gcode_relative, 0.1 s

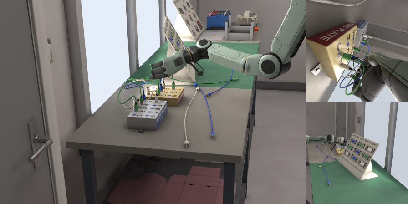R 735 -173 98, 91 -18 -38, 19 98 0, 0, tips 22 42 129, 24 67 131, 9 55 75, -13 52 67. Base. Camera 274 1637 673, 23 -91 -35, -97 -23 -4

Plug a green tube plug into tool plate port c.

G4 P0
